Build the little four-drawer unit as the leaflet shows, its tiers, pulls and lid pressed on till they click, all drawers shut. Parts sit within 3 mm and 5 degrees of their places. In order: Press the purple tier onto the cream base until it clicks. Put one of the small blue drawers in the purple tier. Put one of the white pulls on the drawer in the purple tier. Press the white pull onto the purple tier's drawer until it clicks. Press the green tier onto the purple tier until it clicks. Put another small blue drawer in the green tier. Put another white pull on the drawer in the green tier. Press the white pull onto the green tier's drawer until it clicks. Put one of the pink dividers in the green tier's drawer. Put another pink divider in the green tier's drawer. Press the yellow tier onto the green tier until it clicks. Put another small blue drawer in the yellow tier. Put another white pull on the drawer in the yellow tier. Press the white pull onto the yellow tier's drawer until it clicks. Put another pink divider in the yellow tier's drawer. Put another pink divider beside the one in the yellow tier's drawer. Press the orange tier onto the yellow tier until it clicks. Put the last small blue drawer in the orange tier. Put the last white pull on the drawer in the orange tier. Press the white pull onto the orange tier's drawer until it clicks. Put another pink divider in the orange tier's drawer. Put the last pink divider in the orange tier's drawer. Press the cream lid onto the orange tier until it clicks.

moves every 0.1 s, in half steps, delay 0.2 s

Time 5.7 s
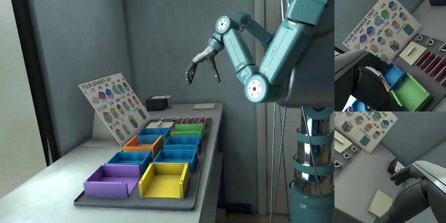C513 R572526611500600500406500535096t515488623i521606624m504606625e653517620 L536538524500600500594500465096t515512623i521394624m504394625e577542468

hold
B500502501
B500507502
B499514504
B499522507
B499529509
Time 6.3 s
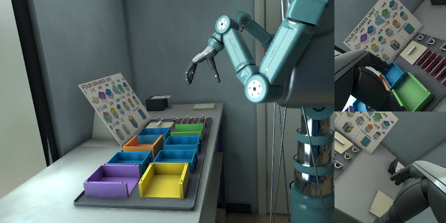C513 R571527609500600500406500535096t515488623i521606624m504606625e653517619 L535538522500600500594500465096t515512623i521394624m504394625e577542467

B498536511
B498542513
B498547515
B497552517
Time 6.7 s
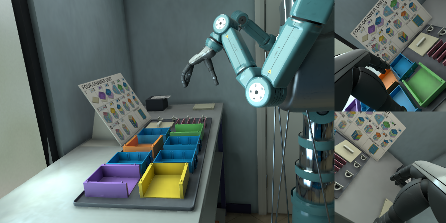C513 R564527594500600500405500532096t515488623i521606624m504606625e646517608 L530538505500600500595500468096t515512623i521394624m504394625e574542454

B496556518
B496560519
B497564520
B497567521
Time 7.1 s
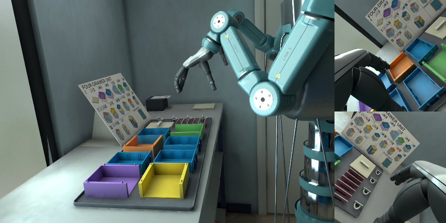C513 R552527567500600500404500527096t515488623i521606624m504606625e634517587 L523538477500600500596500473096t515512623i521394624m504394625e570542429

B496568522
B495570523
B496570523
B496570522
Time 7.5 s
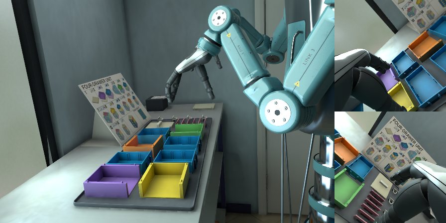C513 R539527533500600500402500520096t515488623i521606624m504606625e620517558 L516538440500600500598500480096t515512623i521394624m504394625e566542396

B496569521
B496567521
B496565521
B496562520
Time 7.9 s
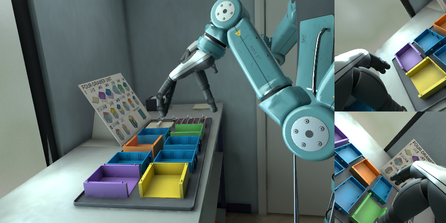C513 R528526496500600500401500513096t515488623i521606624m504606625e607517527 L512538403500600500599500487096t515512623i521394624m504394625e564542362

B497558518
B497553517
B498548516
B498543514
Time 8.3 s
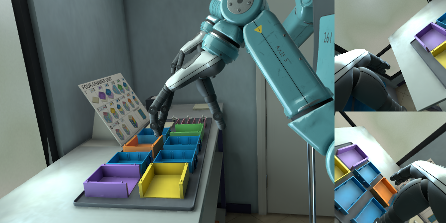C513 R521526463500600500400500508096t515488623i521606624m504606625e597517498 L510538369500600500600500493096t515512623i521394624m504394625e565542331

B498537512
B498531510
B499524507
B500517505
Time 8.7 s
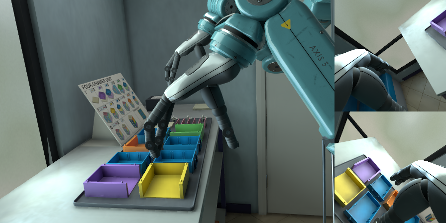C513 R517526441500600500400500503096t515488623i521606624m504606625e591517478 L510538347500600500600500497096t515512623i521394624m504394625e567542309

B500510503
hold
hold
hold
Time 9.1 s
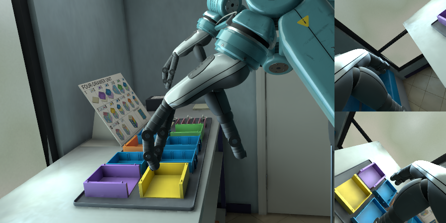C513 R516526433500600500400500502096t515488623i521606624m504606625e589517469 L510538339500600500600500498096t515512623i521394624m504394625e568542300

hold
hold
hold
hold
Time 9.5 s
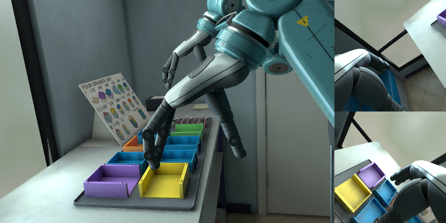C513 R516526434500600500400500502096t515488623i521606624m504606625e589517470 L510538339500600500600500498096t515512623i521394624m504394625e567542301

Ri500501500
Rt500495498i500506497m500503498
Rt497487494i500514492m500510494
Rt500481488i500521486m500517489
Rt501480486i500521485m500517488
Rt500487489i500514488m500513490
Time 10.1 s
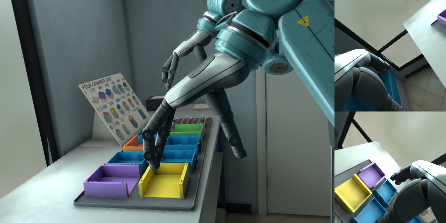C513 R516526434500600500400500502096t515484621i521608623m504609623e589517469 L510538339500600500600500498096t515512623i521394624m504394625e567542300

Rt499494493i500507493m500509492
hold
hold
R486506499495512503500t501503503i500494505m500496504 L503508478501500506500e503508460
